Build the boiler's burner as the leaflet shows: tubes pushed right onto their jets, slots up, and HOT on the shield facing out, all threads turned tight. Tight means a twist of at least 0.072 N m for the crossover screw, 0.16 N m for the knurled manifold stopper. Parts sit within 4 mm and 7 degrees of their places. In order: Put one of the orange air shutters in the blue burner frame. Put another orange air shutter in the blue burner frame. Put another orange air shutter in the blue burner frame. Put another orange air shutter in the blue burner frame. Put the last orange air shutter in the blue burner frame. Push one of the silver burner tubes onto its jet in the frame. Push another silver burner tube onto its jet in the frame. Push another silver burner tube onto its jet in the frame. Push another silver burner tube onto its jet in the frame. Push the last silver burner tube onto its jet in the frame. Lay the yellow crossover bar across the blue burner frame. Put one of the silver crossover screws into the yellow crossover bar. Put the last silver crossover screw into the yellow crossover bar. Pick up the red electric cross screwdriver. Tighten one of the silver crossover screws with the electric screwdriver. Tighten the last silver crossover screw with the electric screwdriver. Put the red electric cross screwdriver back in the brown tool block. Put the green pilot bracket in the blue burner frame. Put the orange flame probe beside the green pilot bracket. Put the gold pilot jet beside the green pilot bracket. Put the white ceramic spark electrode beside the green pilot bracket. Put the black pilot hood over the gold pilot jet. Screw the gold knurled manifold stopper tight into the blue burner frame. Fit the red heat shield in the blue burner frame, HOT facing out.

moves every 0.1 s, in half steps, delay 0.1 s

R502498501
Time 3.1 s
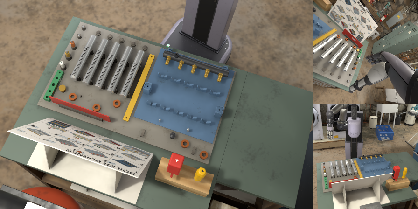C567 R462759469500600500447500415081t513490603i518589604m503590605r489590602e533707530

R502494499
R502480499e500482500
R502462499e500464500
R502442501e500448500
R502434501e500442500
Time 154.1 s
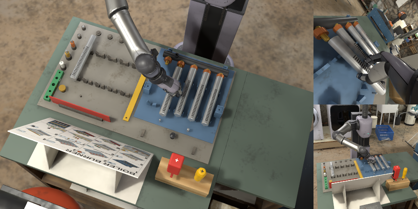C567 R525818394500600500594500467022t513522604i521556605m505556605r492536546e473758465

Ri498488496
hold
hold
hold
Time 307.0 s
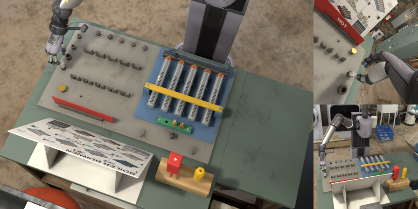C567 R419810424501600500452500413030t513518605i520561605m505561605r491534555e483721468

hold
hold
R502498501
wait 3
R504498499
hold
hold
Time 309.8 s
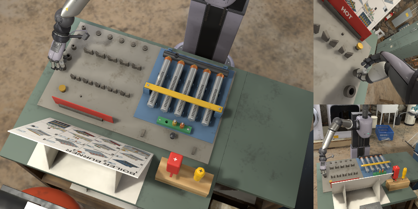C567 R419822424501600500451500413020t513524605i520556605m505556605r491534555e478728468

Rt500505500i500495500m500495500
Rt500505500i500495500m500495500
Rt499500500i500495500m500499500
Ri500495500m500500499
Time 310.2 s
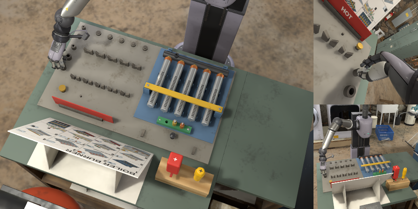C567 R419821424501600500451500413011t513527605i520550605m505551606r491534555e478728468

Ri500495500
Ri500494500
Rt500506498i499499499m500497499
Rt501511497i499498498m500495499r500500498
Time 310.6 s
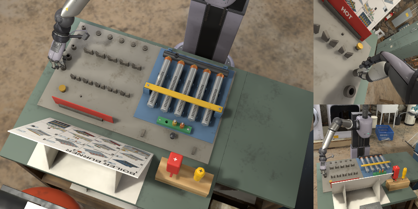C567 R419821424501600500451500413010t512526605i520544606m505552605r491534555e478728468

Rt501512496i499498497m500494498
Rt501510497i499497498r500500498
R502492501r500500498
R502484501m500493497r500500498
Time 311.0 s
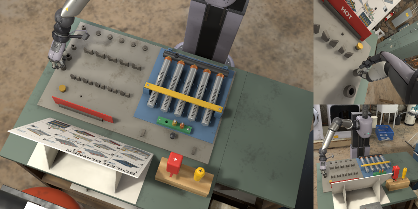C567 R419822424501600500451500413007t513529604i520544604m505552606r491534553e478728468

R504470501r500500498
R504456499
R511444497r500500498
R524438490e527456500
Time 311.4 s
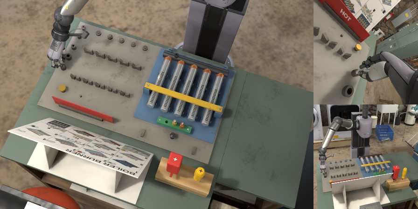C567 R419817424501600500451500413007t513529604i519544604m505552605r491534551e481724467

R549442475500498500500
R577452458499496502500i500498500r500501498
R611468441500494500500
R636482427500494500500e553450490
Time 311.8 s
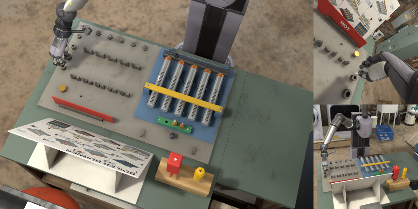C567 R427809419500600500452500412007t513529604i520545605m505552605r491535548e487716466

R651492419500494500500t500510497i499497499m499492496r500501499e548458491
R658496415500492500500t500512497m499491496e539468495
R660498416500492500500t500513496i499496498e525478499
R661498414500492500500e505490504
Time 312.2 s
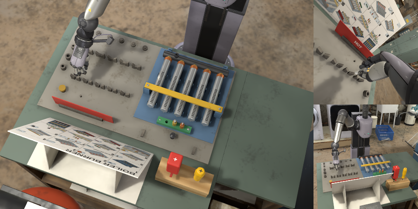C567 R450807406500600500455500410006t513529604i520544605m505551605r491536547e494710465

R660498416500492500500m500491496e496502501
R661498414500492500500i499497499e505508483
R661496414500492500500e526510460
R661496414500492500500e550508442
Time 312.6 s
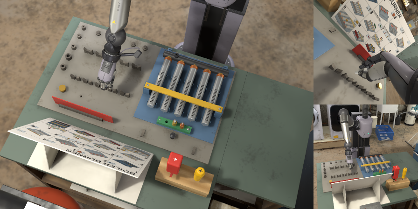C567 R475808392500600500459500409006t513529604i520544604m505551605r491536547e495710463

R661498414500492500500
R661498414498492499500
R656502416499492498500
R648508420501492498500
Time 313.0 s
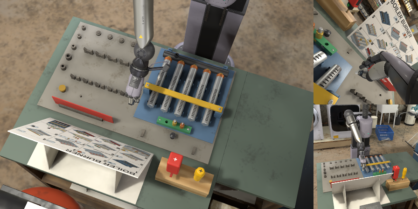C567 R500807378499600500463500407006t513529604i520544604m505551605r491536547e507712452

R626518433501494498500
R601526446500494500500
R566528467t499513495i500498499m500490495
R539526482t499509497i500499500m500492496
